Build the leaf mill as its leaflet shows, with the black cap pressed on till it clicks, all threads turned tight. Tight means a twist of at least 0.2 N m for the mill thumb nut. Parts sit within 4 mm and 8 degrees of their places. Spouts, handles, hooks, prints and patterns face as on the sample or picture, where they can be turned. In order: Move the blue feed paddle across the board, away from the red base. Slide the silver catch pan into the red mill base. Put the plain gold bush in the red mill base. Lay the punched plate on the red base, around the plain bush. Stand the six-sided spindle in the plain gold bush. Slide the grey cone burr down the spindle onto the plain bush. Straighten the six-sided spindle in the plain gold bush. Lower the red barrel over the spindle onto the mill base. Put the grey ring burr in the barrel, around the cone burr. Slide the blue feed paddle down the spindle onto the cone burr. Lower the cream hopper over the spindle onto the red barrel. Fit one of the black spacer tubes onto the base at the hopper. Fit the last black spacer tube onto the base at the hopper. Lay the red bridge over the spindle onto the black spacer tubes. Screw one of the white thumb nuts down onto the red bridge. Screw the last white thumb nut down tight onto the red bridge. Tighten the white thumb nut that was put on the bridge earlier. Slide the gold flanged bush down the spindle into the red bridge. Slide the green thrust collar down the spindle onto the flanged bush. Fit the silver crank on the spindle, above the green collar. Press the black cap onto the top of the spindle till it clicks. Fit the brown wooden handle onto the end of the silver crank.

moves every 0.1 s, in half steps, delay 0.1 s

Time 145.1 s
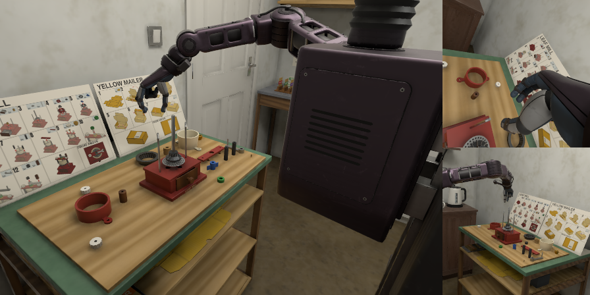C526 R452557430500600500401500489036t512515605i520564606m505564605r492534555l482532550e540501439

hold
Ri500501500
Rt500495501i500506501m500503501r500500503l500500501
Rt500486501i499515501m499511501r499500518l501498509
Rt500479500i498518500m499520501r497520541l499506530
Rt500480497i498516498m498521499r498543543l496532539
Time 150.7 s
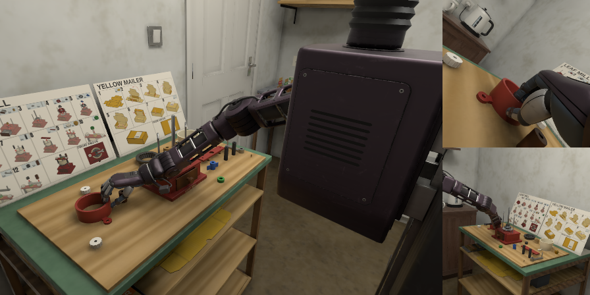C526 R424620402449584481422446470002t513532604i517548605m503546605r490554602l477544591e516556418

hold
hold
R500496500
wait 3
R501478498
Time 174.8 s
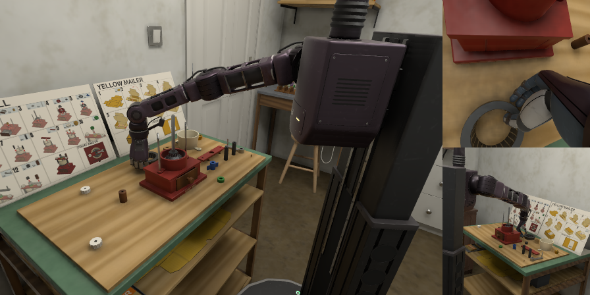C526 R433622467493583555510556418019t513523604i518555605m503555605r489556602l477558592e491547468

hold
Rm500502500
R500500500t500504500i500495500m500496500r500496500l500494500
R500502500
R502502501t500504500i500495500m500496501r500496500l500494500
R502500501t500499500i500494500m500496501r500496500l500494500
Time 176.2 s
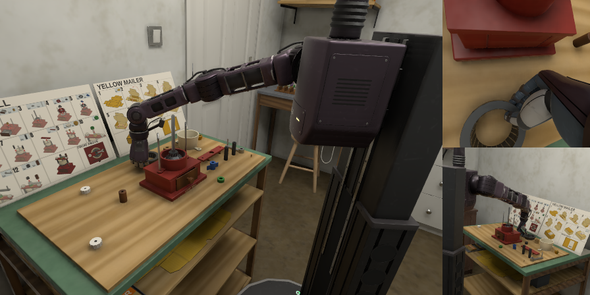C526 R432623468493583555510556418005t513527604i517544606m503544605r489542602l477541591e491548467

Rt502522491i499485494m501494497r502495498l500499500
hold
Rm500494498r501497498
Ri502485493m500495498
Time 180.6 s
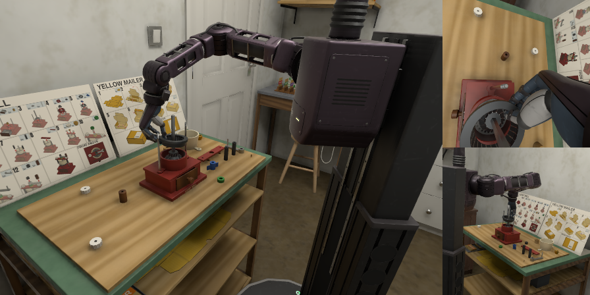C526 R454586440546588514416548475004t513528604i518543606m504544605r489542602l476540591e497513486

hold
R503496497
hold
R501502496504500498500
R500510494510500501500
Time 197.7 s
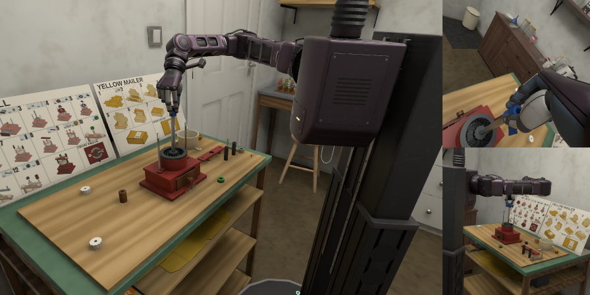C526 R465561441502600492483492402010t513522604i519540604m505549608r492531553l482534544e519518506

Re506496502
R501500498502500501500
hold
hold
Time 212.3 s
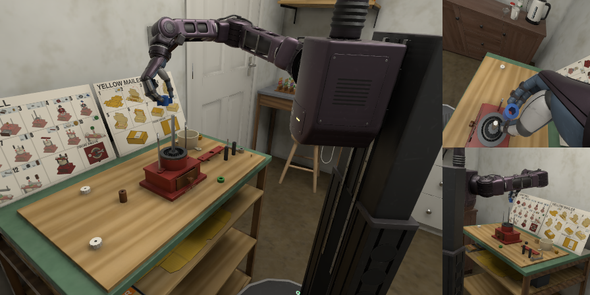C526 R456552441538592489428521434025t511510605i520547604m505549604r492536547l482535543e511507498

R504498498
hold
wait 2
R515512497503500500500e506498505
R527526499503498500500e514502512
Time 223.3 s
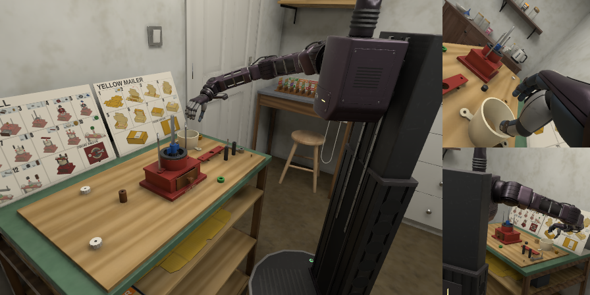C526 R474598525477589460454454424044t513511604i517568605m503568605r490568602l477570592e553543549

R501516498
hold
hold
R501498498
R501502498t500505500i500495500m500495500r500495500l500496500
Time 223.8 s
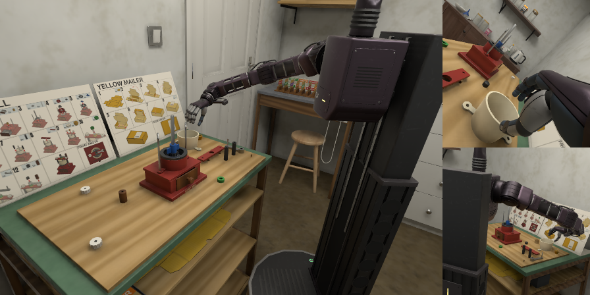C526 R474602525476588459455453424044t513511604i517568605m503568605r490568602l477570592e552548547

R498518499
R495536496500498500500t500505500i500495500m500495500r500495500l500496500e481534473
R495548496t500504500i500495500m500495500r500495500l500496500e478542465
R497552497t500504500i500495500m500495500r500495500l500496500e476542461
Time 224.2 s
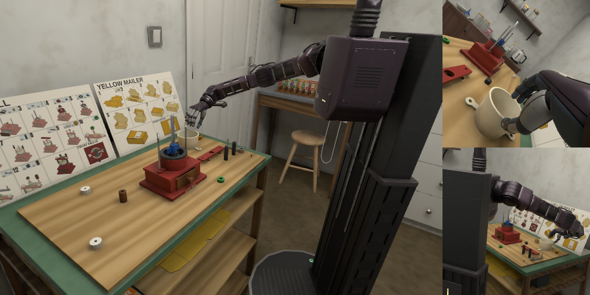C526 R474606525476588459456453424034t513516604i517562605m504562605r490563602l477566592e550551545

R500544497t500504500i500495500m500495500r500495500l500495500e478534465
R503532497t500504500i500495500m500495500r500495500l500495500e482526472
R503518497t500504500i500495500m500495500r500495500l500495500
Rt500504500i500495500m500495500r500495500l500495500
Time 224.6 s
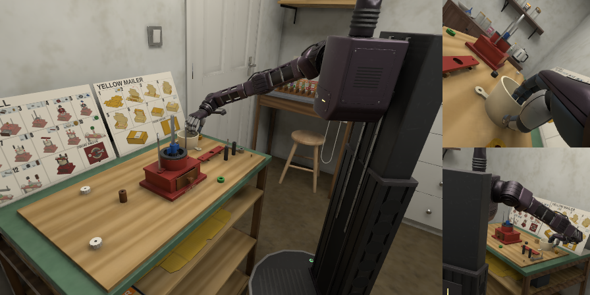C526 R473615525476588459456453424023t513520604i517556605m504556605r490556602l477560592e546558538

Rt500504500i500495500m500495500r500495500l500495500
Rt500504500i500495500m500495500r500495500l500494500
Rt500504500i500495500m500495500r500495500l500494500
Rt500505500i500494500m500495500r500499500l500493500
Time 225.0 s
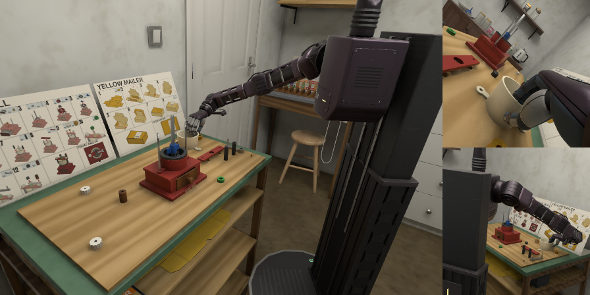C526 R473615525476588459456452424012t513525605i517550606m504550605r490551602l476557592e545559537

Rt500505500i500494500m500495500l501493499
Rt499505500i500494500m500495500l501492499
Rt499505500i500499499m500496500r500501500l501492499
Rt500504498i500495498m500499499r500499500l501488499
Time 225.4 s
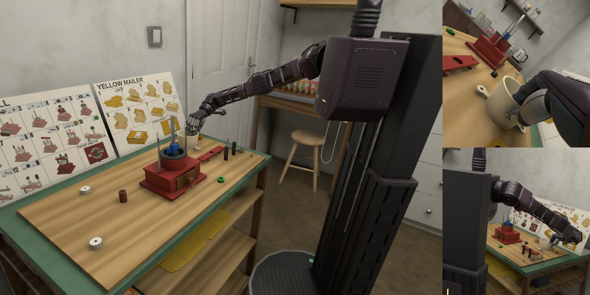C526 R473614525475588459457452424003t513529605i518546606m504544606r490550602l476554592e545559537

Rt501513495i500492497m500498498r500498499l501487499
Rt502521490i499488495m500496497r500497499
Rt503524489i499488495m500496498r500497499l503492499
Rt502523490
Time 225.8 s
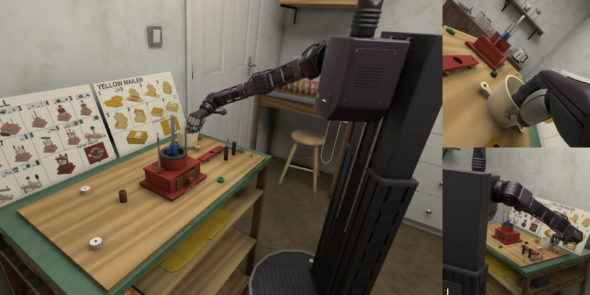C526 R473614525474588459457452424000t514530604i518543605m503542604r490548602l474546593e546559538

Ri499487494l504496499
Rt500522490l504496499
hold
R505498494t498522491r500499500
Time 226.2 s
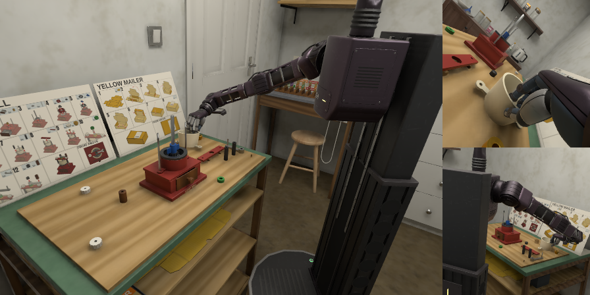C526 R473614526474588460456452424000t516530604i523542605m503542604r490547602l476545593e546558538

R505482494
R504456495
R503428497r500496498l499497499
R503416497
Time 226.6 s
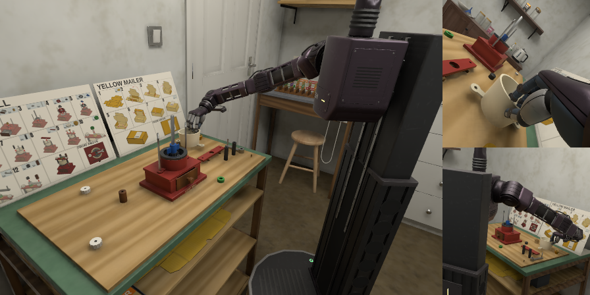C526 R473609525476588460456453423000t515530604i523542605m503543605r489549603l478541592e548557540

R504418498
R501432498
R501452498i494488494m501495497r501496498
R503472497
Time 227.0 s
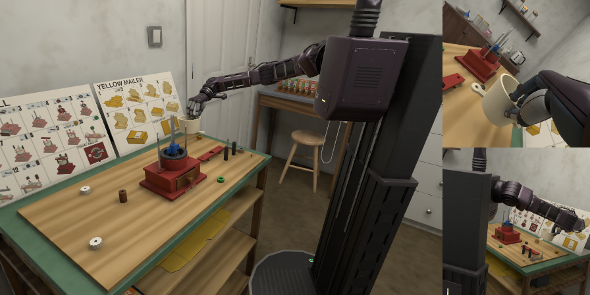C526 R473595525476588460456453423000t514530604i522542605m503543605r489549602l477539591e553550547

hold
Rt502520491i502490496r500499500
R501498498
hold
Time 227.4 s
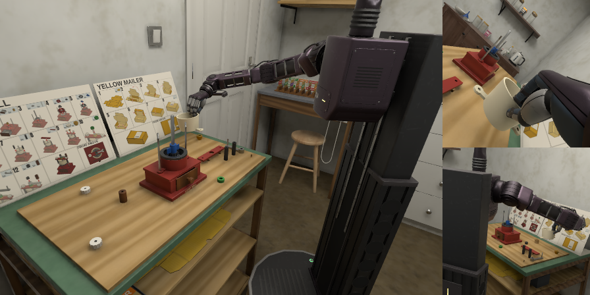C526 R474592525477588459456453424000t512532604i516544605m504543605r490547601l477539591e554548548

Ri499487495m500494497r500497499
B500505496
B501514488
B501523480
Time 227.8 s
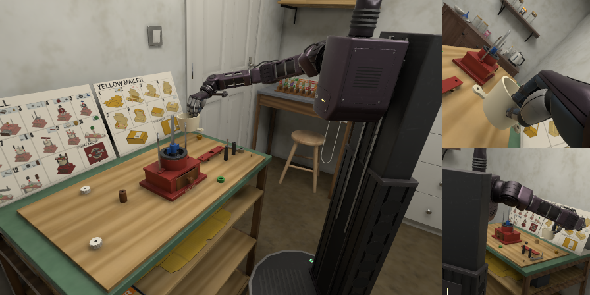C526 R474593525476588459455453424000t513531604i518544606m504543605r490547602l477539591e554548548

B502532472
B502540466
B503548459
B504554454
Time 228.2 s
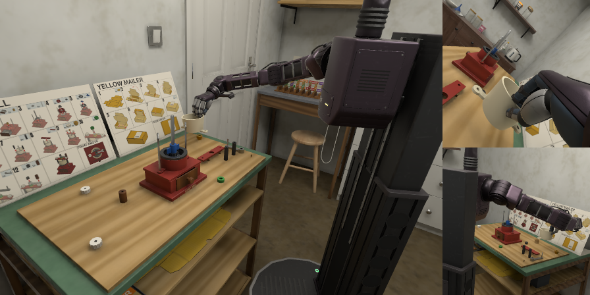C526 R480593522473588462449453428000t513531604i518544606m504543605r490547602l477539591e562548539

B505559449
Rt503520491 B506564445
B506567441
B506569440
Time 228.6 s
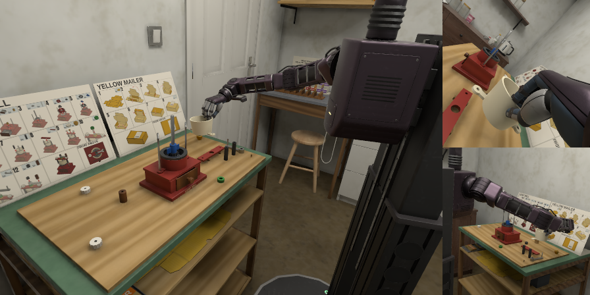C526 R491592514467588466438453437000t513531604i518544606m504543605r490547602l477539591e573548519

B506570439
B507570439
B507569440
B506567442
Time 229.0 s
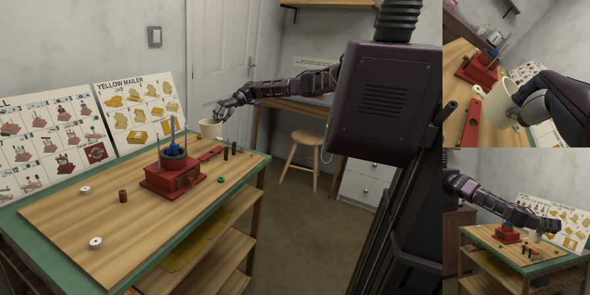C526 R502592504461588473428453449000t513531604i518544606m504543605r490547601l477539591e584548494

B505562446
B504558450
B504551456
B503544461
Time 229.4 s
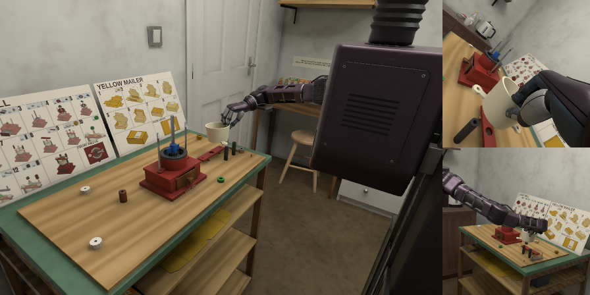C526 R509592493458588480421453461000t513531604i518544606m504543605r490547601l477539591e589548470

Rt503520492m500494496r501497499 B503537467
B502530474
B501521482
B500511491
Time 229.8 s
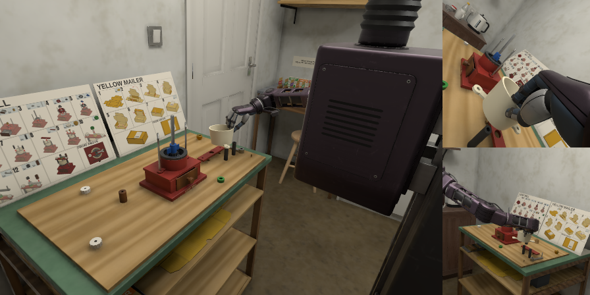C526 R513592487456588483417453469000t513531604i518543606m504542604r491546601l477539591e590548455

hold
hold
hold
hold
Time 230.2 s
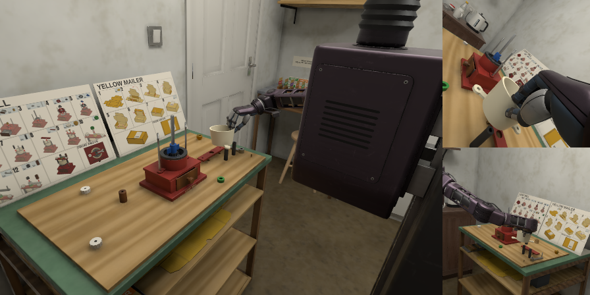C526 R514593486456588484417453470000t513531604i518543606m504542604r491546601l477539591e590548452

hold
R498474493500506500500
R497452492500514500500
R490424481500522500500
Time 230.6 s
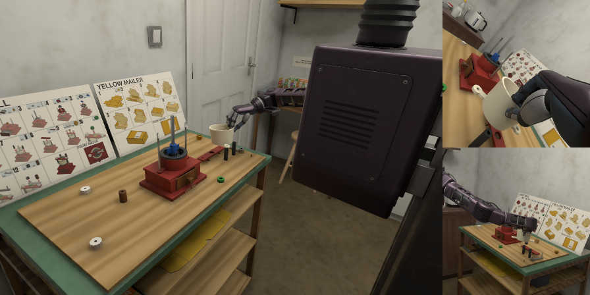C526 R513590486456588485416453472000t513531604i518543606m504542604r491546601l477539591e591548452

R481410470501528498500
R470402455501532498500
R460410445500532500500
R454422437498530499500
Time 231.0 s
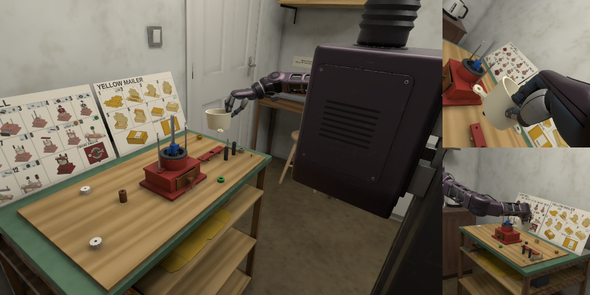C526 R509573480455589495411455488000t513531604i518543606m504542604r491546601l477539591e602538452

R451432434498530499500
R450440433500528500500
R450446433499526502500
R448452432497526500500
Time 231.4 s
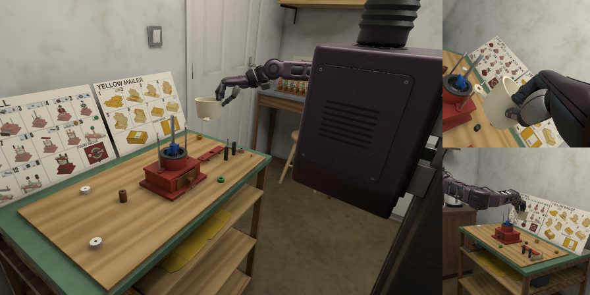C526 R499560468456590504410456506000t513531604i518543606m504542604r491546601l477539591e604531452

R441454425498530499500e445504518
R434456420500534500500e421510522
R431458417502536501500
R430464416500536500500
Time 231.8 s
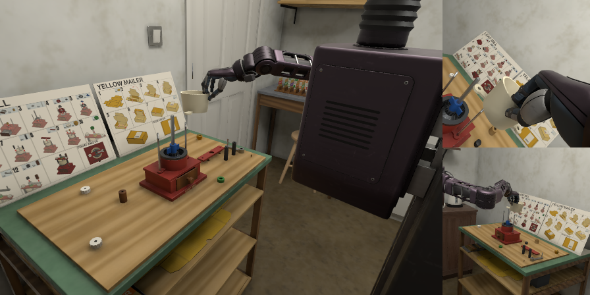C526 R487552453459590512413457524000t514531604i518543606m504542604r491546601l477539591e594531455

R430472413499534502500e356508505
R437492420499530502500e366492496
R459530444502522504500e417494495
R484558473505512507500t504521491m500494496e467512493
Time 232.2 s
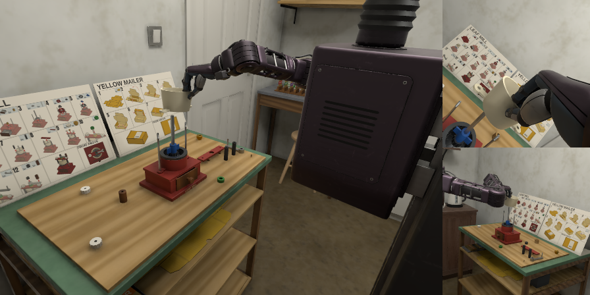C526 R474549438462590520421457543000t514531604i518543606m504542604r491546601l477539591e567533457

R499560492505504507500e501530496
R503544497503500505500
R503522497
hold
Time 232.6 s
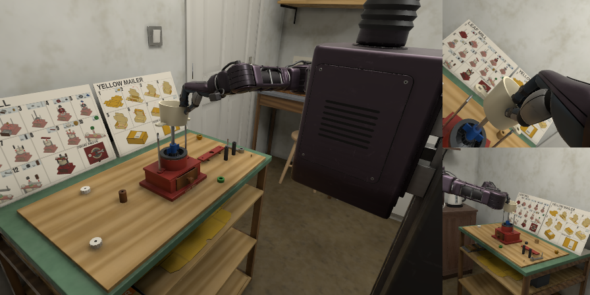C526 R473559436459588523424453544000t514531604i518543606m503542604r491546601l477539591e564537456

hold
R500498497
hold
R495498496505500497500
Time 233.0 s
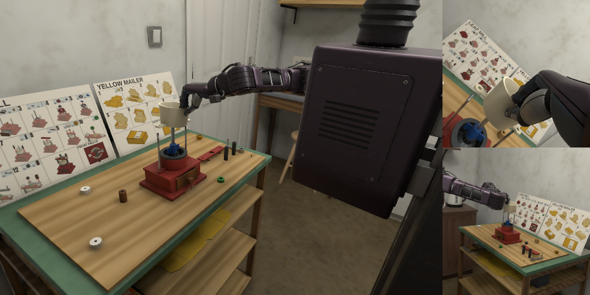C526 R473560436459588523424453544000t514531604i518543606m503542604r491545601l477539591e564537456

R490498494511500491500
R487498491513500488500
R488498492513500488500e472476499
R492498493t502520491m501494496e482476500
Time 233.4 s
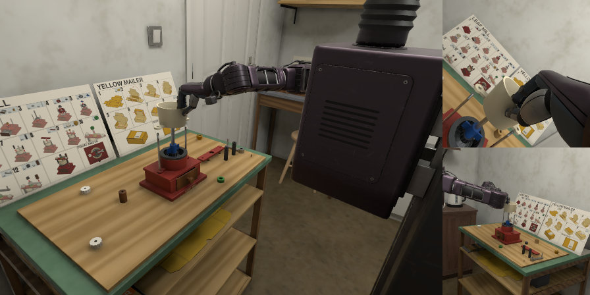C526 R471560436464589529421455541000t514531604i518543606m503542604r491545601l477539591e560537456

R497496497505500497500
hold
hold
hold
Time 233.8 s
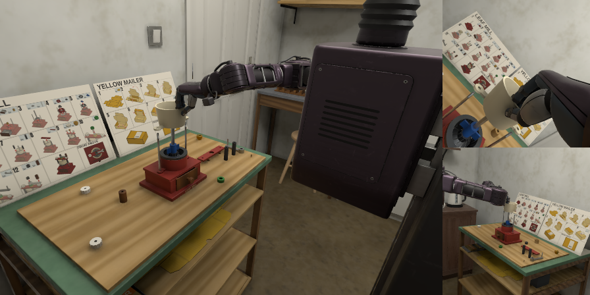C526 R471560436467589532420456540000t514531604i518543606m504542604r491546601l477539591e557533456

R501506496500500503500
R502514494
R503518497
R501514496
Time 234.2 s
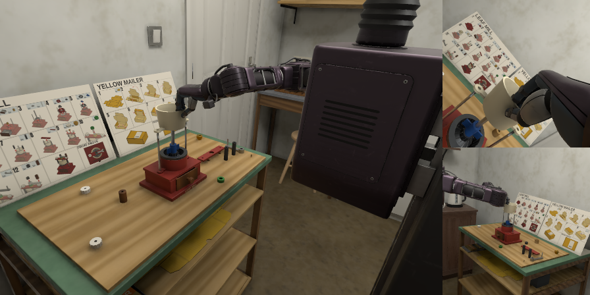C526 R471562436466589532420455540000t514531604i518543606m504542604r491546601l477539591e558535455

R500510497t502520492m500494497r500498498
R500508497
hold
Rm501493496r500499499
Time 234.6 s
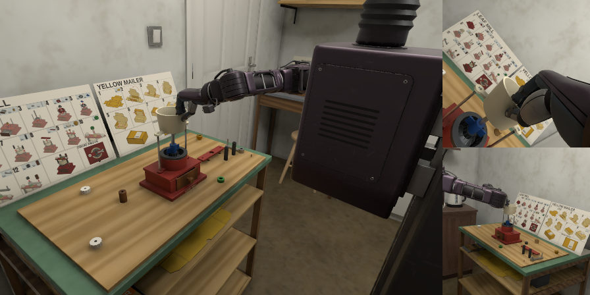C526 R471564436466589532420455540000t514530604i518543606m503542604r491545600l477539591e558536455

hold
hold
R501520496r499500500
R500542497
R500560497
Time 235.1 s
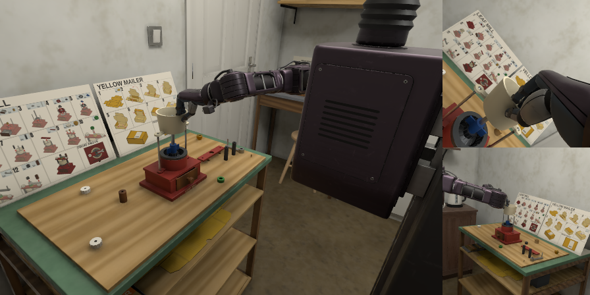C526 R471565436466589532420455540000t514530604i518543606m502542604r490546600l477539591e558537455

R500562497502500501500e505532494
R500562497e504530493
R500554497t501521491m502492495r501499499
R500540497
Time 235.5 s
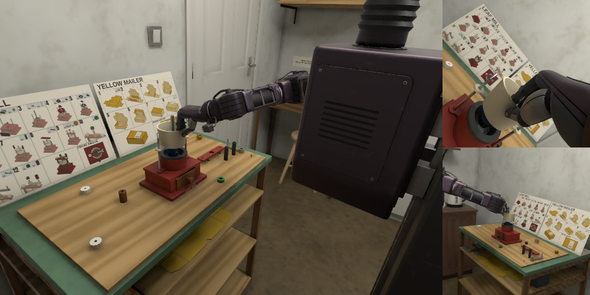C526 R471578436466588532420455540000t514530604i518543606m502542604r489546600l477539591e559544454

R501526496
hold
hold
hold
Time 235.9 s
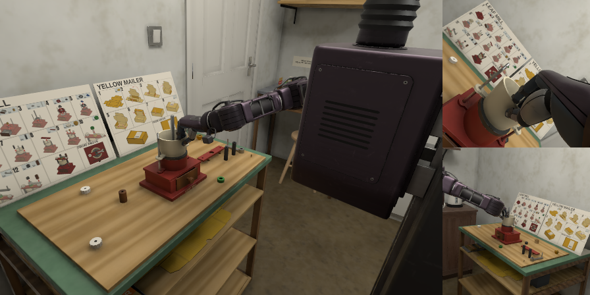C526 R471584436466588532420454540000t514530604i518543606m502541604r490546600l477539591e559548452

Ri498488494r500500501
hold
R500502500t500511497i499494498m502496498r500500499
Rt501500500i501500500m500499500r500500499
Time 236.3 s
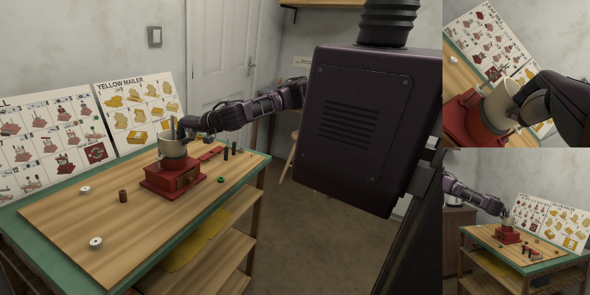C526 R471584435466588532420455540000t513531604i516543605m502542604r490547601l477539591e559548452

Rt501498500i502502500m499502500r500502499l500502500
Rt500496500i501504500m499504500r500504500l500504500
Rt500491500i501512500m499510500r500509501l499512500
Rt499490500i500512500m500511500r500507502l499515501
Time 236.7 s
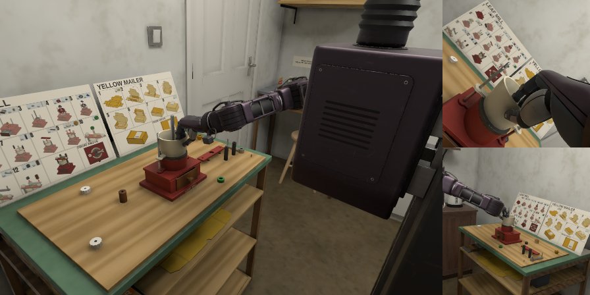C526 R471584436466588532420455540006t514527604i518547606m502545604r490549600l477542591e560548452

Rt499496500i500508500m501509501
Rt499501500i500502500m501505501l500507500
R498490496m501502501l501504499
R500476497
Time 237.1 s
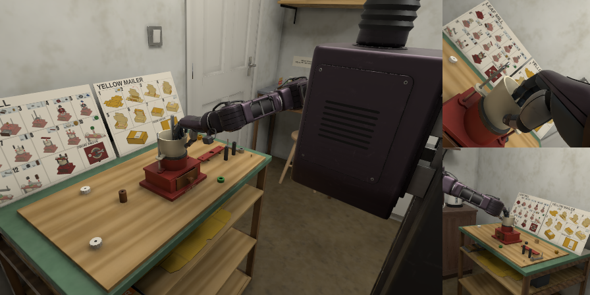C526 R471584436466588532420455540021t513522604i518556606m502555605r489555602l476556592e560548452

R500460497m501500500r500501500l501501500
R501444498i499500500m501500500
R500430497e495458512
R500422497e495452512
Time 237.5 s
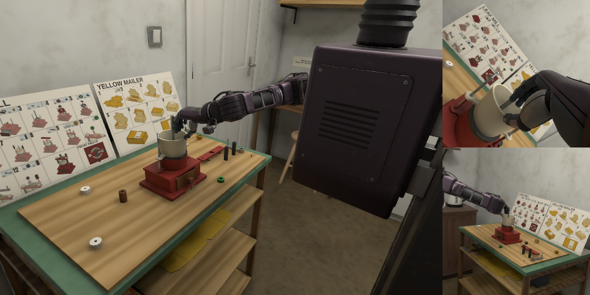C526 R471576436465588532420454540020t512523605i518556606m503555605r489556602l477558592e559545453

R498430496e495460509
R500446497e498470506
R500468497
hold
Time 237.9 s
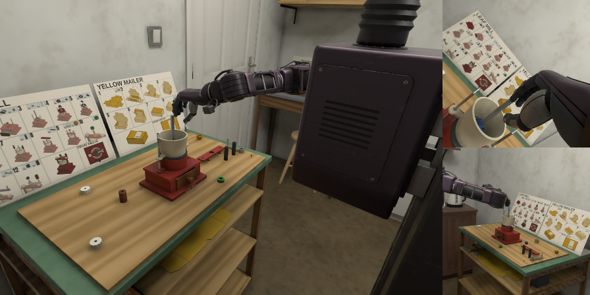C526 R471563436466588532420454540020t512523605i517556606m504555605r489556602l477558592e558537455

hold
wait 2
Rt500497501i501505501m500502501r500499500
Rt500487502i501516502m500511502r501490494l501496499
Rt500475501i502525501m501523502r502479480l505482490
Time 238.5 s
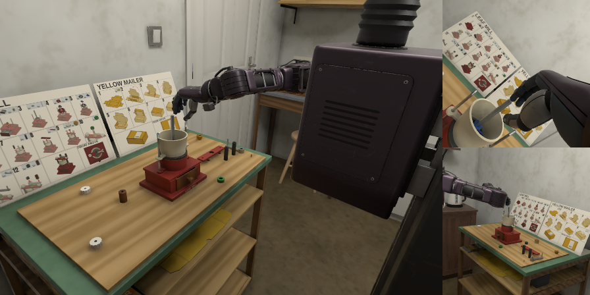C526 R471562436466588532420454540024t512521605i518559606m504557606r490556601l477557592e558536455

Rt500472498i502524498m502529500r502478463l506474473
Rt500479496i501518496m502523498r502488464l504481465
Rr501498478l501494472
Rr499503491
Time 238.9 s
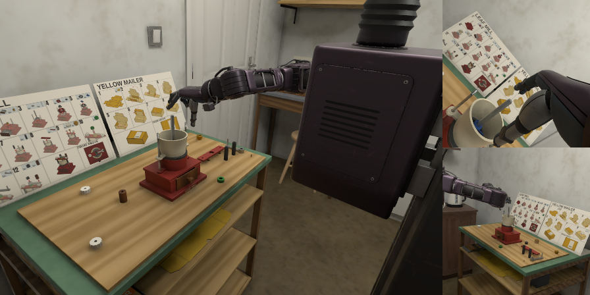C526 R471562436466588532420454540081t512492604i519584606m505587606r492532562l482531560e558536455

Rt500498500r500501496l500500496
R500498497r500500497l500500497
Rl500500498
R506498505498500499500t500516501i501490500m500489500l500501498
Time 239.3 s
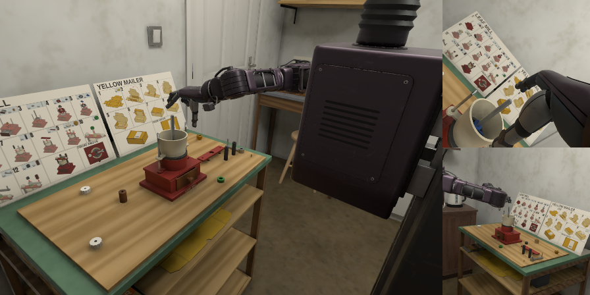C526 R471562436466588532420454540081t512489603i519586605m506589605r492534556l482532551e558536455

R517500523495498496500t500517501i501489500m500488500
R533508544492494493500t500514501i500490500m500488500
R549520566491492489500i500491499m500488500
R560530581490492487500t500505500i500496500m500495500
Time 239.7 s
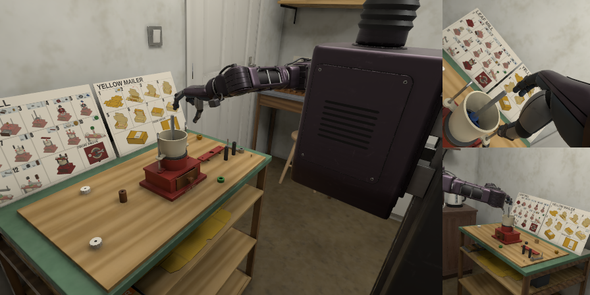C526 R475564442468590528418459539058t512505605i520575606m506576605r492533556l482533550e564535457

R562534585490490487500i500496500m500495500e598476503
R560538586489490485500t501508499i500497500m500497499
R562542588489490485500t500501500i500498500m500498500
R562544588489492485500m500499500
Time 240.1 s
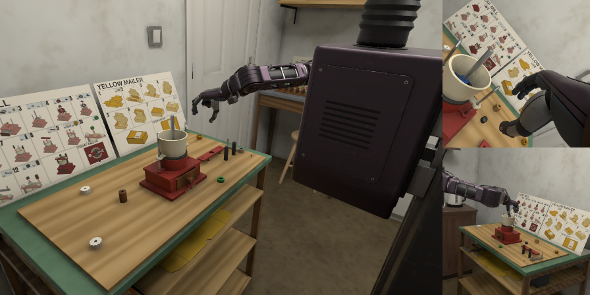C526 R488571459476595519412470536045t513512604i520569605m506570605r492533556l482533550e583531457

R562544585489492485500
R560544583489492485500
R559546585490492484500
R559546585490492484500
